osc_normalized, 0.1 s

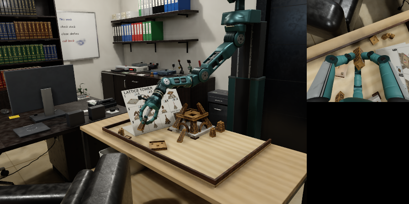R 746 -159 144, 39 -29 -87, -76 -63 -13, 20, tips 0 -17 152, 16 9 151, -17 10 152. Base. Camera 1535 806 594, -64 -72 -26, -74 68 -4

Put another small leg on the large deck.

[-0.001, 0.000, 0.051, 0.000, 0.000, 0.000, 0.93, 0.000, 0.000, 0.000, 0.000, 0.000, 0.000, 0.000, 0.000, 0.000, 0.000, 0.000, 0.000]
